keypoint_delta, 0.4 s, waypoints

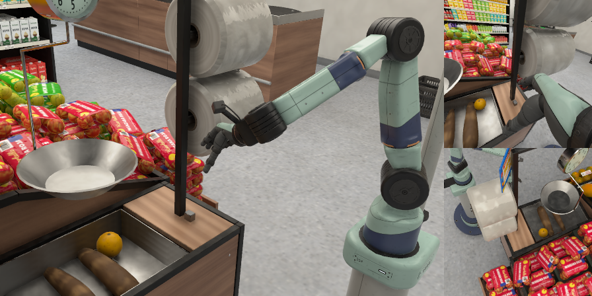R -10 531 1065, -53 84 8, -6 -13 99, 96, tips 15 -12 123, 21 106 124, 4 106 125, -13 107 122, -28 104 102. Camera 957, 2 43 90, 100 -6 0

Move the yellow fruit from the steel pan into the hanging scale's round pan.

R386631512538523517485488500
